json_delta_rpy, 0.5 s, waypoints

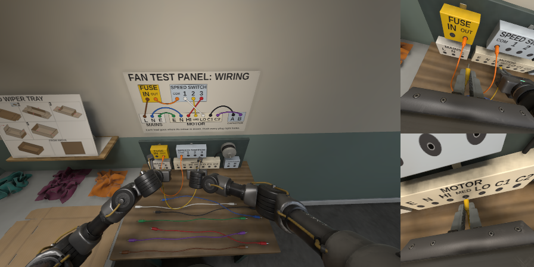R 622 21 928, 70 2 -71, 4 -100 0, 11. L 530 189 1057, 70 3 -71, 4 -100 0, 11. Base. Head 0 40. Camera 134 0 1642, 77 0 -64, 0 -100 0

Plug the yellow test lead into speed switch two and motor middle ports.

{"right": {"position": {"x": 11.3, "y": 0.1, "z": -0.3}, "rotation": {"roll": 0.3, "pitch": -0.4, "yaw": -0.2}, "grip": 0.00}, "left": {"position": {"x": 0.4, "y": 0.7, "z": -0.3}, "rotation": {"roll": 0.0, "pitch": 0.1, "yaw": 0.0}, "grip": 0.00}, "base": {"forward": 0.4, "left": 0.0, "turn_left": 0.0}}
